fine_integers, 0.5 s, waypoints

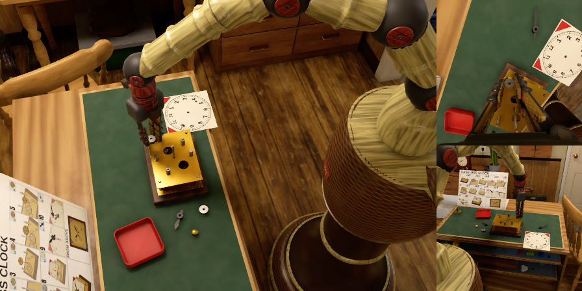R 718 -76 109, 0 0 -100, -72 -69 0, 23. Base. Camera 557 718 1220, -3 -57 -82, -100 1 3
71845,-7649,10939,-28876,12297,50,2277,0,0,0

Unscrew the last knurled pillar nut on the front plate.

71735,-7747,10987,-30839,5900,57,3814,4,-9,-1
